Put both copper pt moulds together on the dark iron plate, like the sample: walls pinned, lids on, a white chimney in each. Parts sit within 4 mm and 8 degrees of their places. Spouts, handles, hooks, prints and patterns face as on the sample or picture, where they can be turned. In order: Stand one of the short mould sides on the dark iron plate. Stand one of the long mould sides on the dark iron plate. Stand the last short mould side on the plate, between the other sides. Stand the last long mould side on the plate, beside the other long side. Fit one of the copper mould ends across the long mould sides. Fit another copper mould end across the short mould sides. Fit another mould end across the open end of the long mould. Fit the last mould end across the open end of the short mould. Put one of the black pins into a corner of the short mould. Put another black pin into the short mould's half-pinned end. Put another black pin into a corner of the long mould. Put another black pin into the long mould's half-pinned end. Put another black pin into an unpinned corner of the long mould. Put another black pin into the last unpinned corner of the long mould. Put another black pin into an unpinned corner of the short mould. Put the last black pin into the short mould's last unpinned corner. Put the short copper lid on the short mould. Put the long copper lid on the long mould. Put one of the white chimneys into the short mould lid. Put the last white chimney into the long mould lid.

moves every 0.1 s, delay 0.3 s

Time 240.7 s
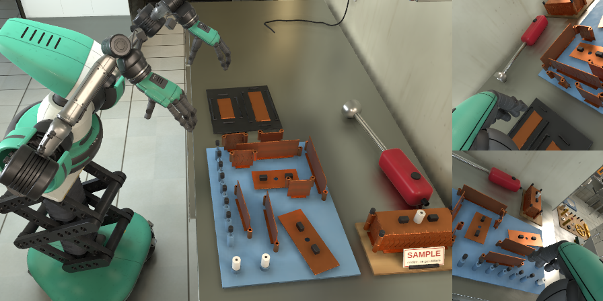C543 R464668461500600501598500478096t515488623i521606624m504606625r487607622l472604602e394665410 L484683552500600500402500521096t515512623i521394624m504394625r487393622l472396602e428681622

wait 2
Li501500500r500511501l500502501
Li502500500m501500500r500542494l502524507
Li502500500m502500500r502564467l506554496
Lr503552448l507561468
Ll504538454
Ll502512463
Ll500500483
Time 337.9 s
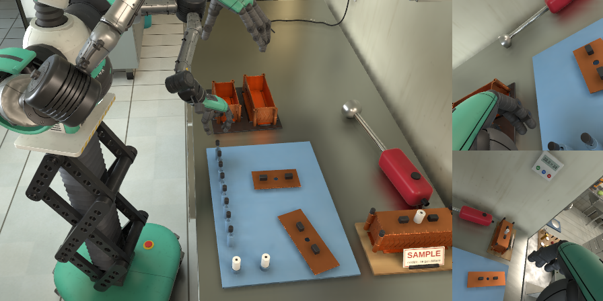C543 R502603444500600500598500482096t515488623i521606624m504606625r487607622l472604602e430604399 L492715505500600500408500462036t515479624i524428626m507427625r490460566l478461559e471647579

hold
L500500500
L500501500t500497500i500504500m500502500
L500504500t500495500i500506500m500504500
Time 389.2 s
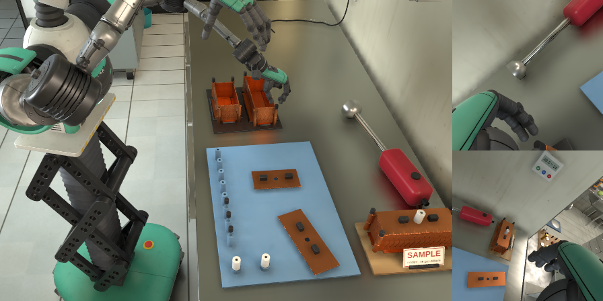C543 R502603445500600500598500482096t515488623i521606624m504606625r487607622l472604602e430604399 L541714549506600502401506487023t515472624i524434625m506433625r490458557l479460553e455647603

L476495439500505501500e520499475
L476497438500505501500l501500502e521501471
L476499438499505502500r500500501l500500502e521504467
L476500439499505502500e520504465
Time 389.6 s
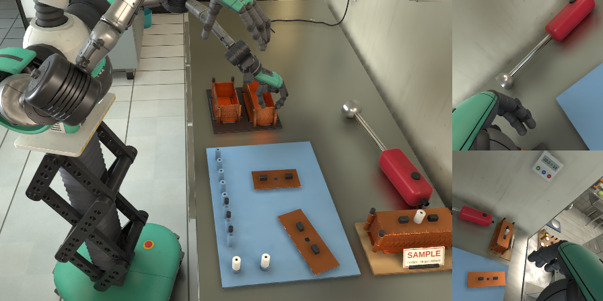C543 R502603445500600500598500482096t515488623i521606624m504606625r487607622l472604602e430604399 L533710529505600502400505492035t515478624i524428625m506428626r490460565l479461557e461647596

L476500439499504501500l500500502e519504460
L475502439500504501500l500500501e517505458
L475502439500505501500e515505453
L475503439500505501500e512505451
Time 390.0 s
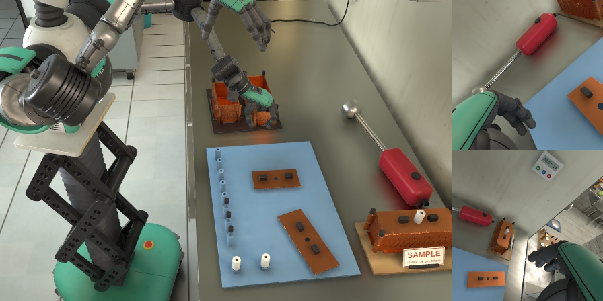C543 R502603445500600500598500482096t515488623i521606624m504606625r487607622l472604602e430604399 L523709503503600500400503499036t515479624i524428625m506428626r490460566l479461559e470648581

L476502439499505501500
L476503439499505501500
L477504440499505501500
L477506443500504500500e496506449
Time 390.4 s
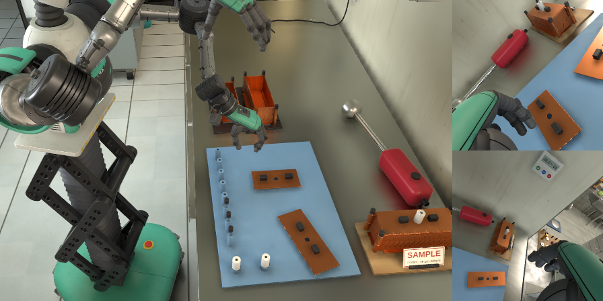C543 R502603445500600500598500482096t515488623i521606624m504606625r487607622l472604602e430604399 L512710477502600500400502506036t515479624i524428625m506428626r490460566l478461560e475651560

L480508453500503500500e494504456
L485510463499503500500e493505467
L491511478e495506480
L496510490499501500500
